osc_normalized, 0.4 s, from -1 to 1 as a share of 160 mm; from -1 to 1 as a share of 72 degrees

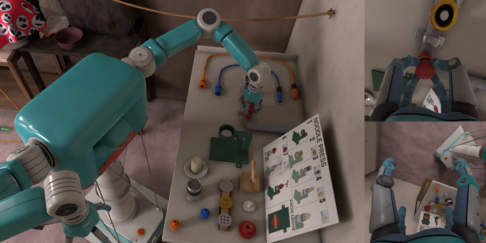R 327 -329 376, 0 0 -100, 0 100 0, 126, tips 0 -73 123, 72 0 123, 0 72 123, -72 0 123. L 448 514 94, 1 0 -100, 7 100 0, 32, tips 0 23 123, 23 0 123, 0 -23 123, -23 0 122. Base. Camera 659 -439 1147, -32 54 -78, 85 52 1

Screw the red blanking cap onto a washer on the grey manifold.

[0.000, 0.000, 0.000, 0.000, 0.000, 0.000, -1.00, 0.000, 0.000, 0.000, 0.000, 0.000, 0.000, 0.000, 0.000, 0.000, 0.000, 0.000, 0.000, 0.000, 0.004, -0.002, 0.004, -0.004, -0.705, 0.73, 0.000, 0.000, 0.000, 0.000, 0.000, 0.000, 0.000, 0.000, 0.000, 0.000, 0.000, 0.000, 0.000, 0.000, 0.000]
